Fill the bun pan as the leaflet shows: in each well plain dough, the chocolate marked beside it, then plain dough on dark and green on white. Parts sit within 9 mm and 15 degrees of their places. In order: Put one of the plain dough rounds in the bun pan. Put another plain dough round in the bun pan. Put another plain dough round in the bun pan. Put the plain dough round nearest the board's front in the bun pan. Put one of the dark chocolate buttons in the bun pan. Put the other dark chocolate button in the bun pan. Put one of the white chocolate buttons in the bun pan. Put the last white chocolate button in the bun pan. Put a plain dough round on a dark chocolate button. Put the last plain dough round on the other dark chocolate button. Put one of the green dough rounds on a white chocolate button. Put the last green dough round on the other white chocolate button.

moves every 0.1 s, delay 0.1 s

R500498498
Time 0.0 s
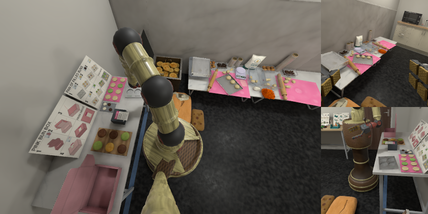C564 R515692405592526530536478410132e470576354

B502499500
B508496500
R500499500 B515491500
B523487500
B529484501
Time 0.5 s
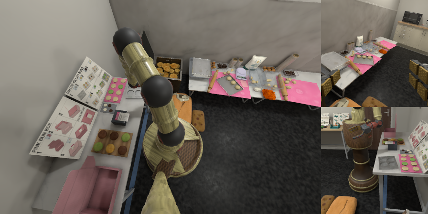C564 R515692406592526531536478410132e469576354

B534482501
B536480501
B537479500
B536480500
B534482500
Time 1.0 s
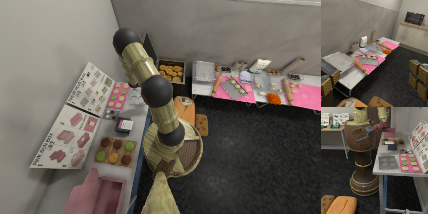C564 R515692405592526530536477410132e471576352

B529484501
B523487501
B516491500
B508496500
hold
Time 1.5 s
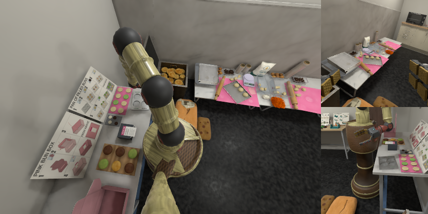C564 R516692404592526530536477410132e471576352

hold
hold
hold
R491502501498498502460
R482505500497495504460
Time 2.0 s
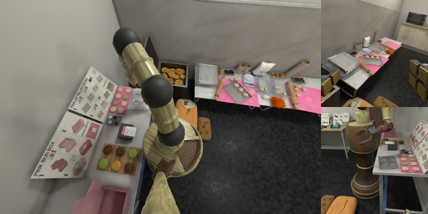C564 R515692405592526530536477410132e470576354

R471509499495491506460
R463512500493488507500
R457514501492487509460
R454516503491487510460
R453516503491486510460
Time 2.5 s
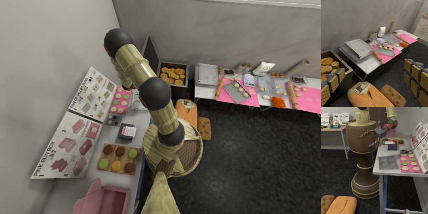C564 R497699406581541543555473421113e464573348

R453516503491485510460
R454516503490485511468
R454517503490486511500
R453517503491486511500
R453517504491485510500
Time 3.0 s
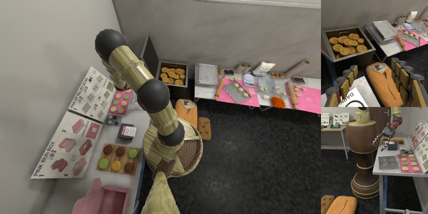C564 R472709408559561553578473443068e459570342

R454517504490485510500
R454517504490485511500
R454517505491485511500
R454517505491485511500
R454517505490486511500
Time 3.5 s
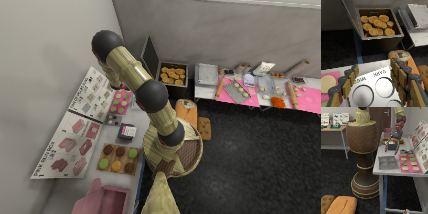C564 R447719411533578553594481470067e457571340

R454516505490486511500
R456517505491486510500
R458516505492486510500
R465513504493488509500
R474509504495491507500
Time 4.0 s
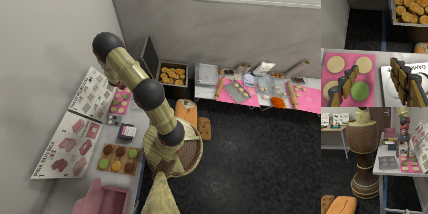C564 R423729414506589545600495496067e454575344

R487504502497495504500
R496500500
hold
hold
hold
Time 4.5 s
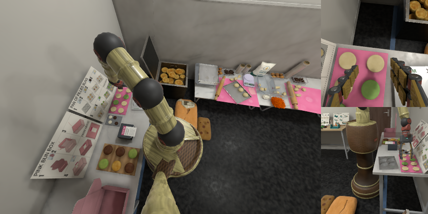C564 R418731415500591541600499502067e454576347

hold
hold
R502498498
hold
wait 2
R501507502495500500500
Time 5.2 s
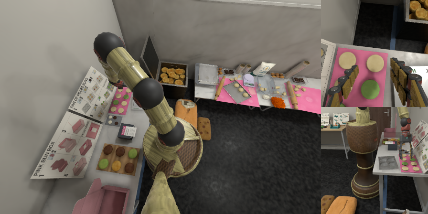C564 R418730414499591541600500502067e454576347

R502515506489501500500
R502520508487502500500
R501519508487502500500
R501518506487501500500
R501519505486501501500
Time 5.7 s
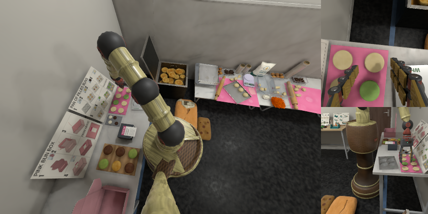C564 R419738417501597525600499500067e453582356

R501525505484502501500
R500526505484502501500
R499523502490501501500
R500514500496500501500
R501505497
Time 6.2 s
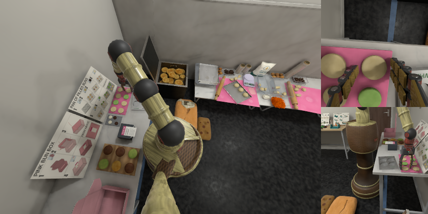C564 R418751420500600500600500497067e454598367

hold
hold
R501501498
R501500498
R500498499
R500497499
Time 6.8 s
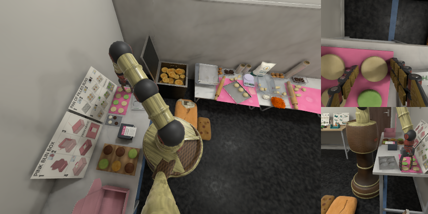C564 R418753421500600500600500497068e454599368

hold
hold
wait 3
R500497499
hold
hold
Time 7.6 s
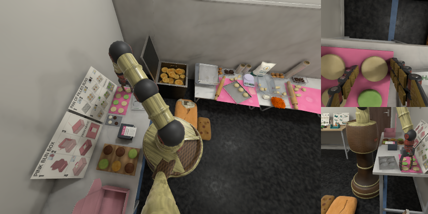C564 R418752421500600500600500497067e454599368

hold
R500498498500500500467
hold
R501498498
hold
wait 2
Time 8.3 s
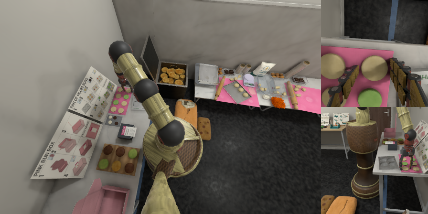C564 R418752420500600500600500497064e454599368

hold
hold
hold
hold
R500498499500500500497
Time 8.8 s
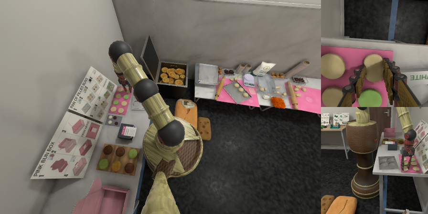C564 R418752421500600499600500497035e454599368

hold
hold
R500498498501500500496
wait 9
R501497499
R502489499
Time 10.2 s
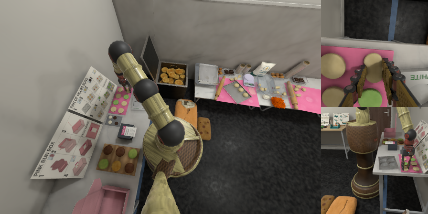C564 R418752420500600500600500497031e454598368

R505481497
R516476492500500500500
R531478485
R544485480
R551494477
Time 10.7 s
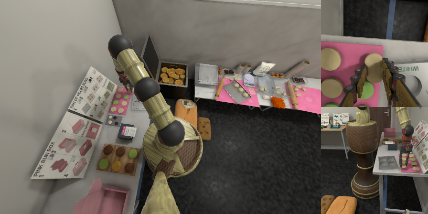C564 R425744417500600500600500497031e459589365

R553499476
R552499477
R550499477
R546501478
R535504483
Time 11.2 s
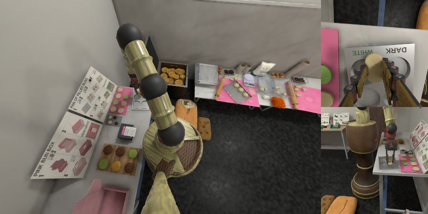C564 R452743406500600500600500497031e471578366

R522508489
R510508495
R503504498
R500500499
hold
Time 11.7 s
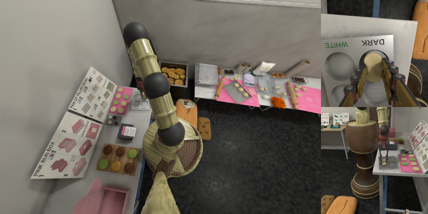C564 R462747401500600500600500497031e476579368

hold
hold
R500503501
R500507502
R500506501
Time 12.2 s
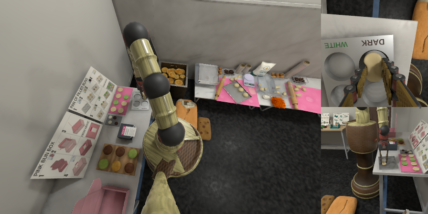C564 R462747401500600500600500497031e476580369

hold
hold
hold
R501498499500500500525
hold
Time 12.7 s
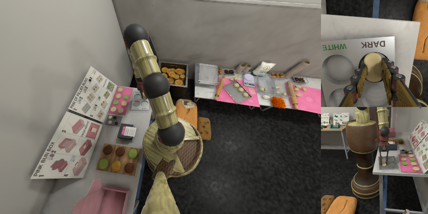C564 R462749402500600500600500497031e476581369

hold
hold
hold
hold
hold
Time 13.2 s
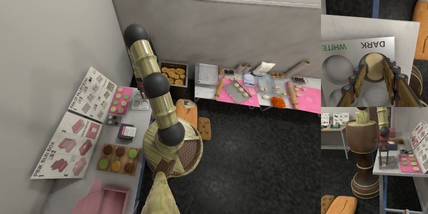C564 R462749402500600500600500497041e476581369

hold
hold
hold
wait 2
R500490499501500500512
R498482497502500501500
